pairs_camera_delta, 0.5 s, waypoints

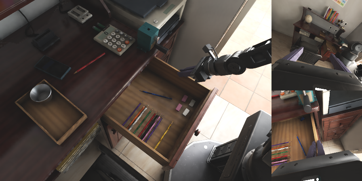R 214 -82 829, -53 5 85, 59 -70 41, 8. L 304 572 121, -67 -38 64, 61 -77 19, 110. Camera 792, 5 -47 -88

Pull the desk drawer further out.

R: position x=+28 y=+18 z=-9 rotation rx=+0.0 ry=-0.2 rz=-0.5 grip=+20 | L: position x=+0 y=+1 z=+0
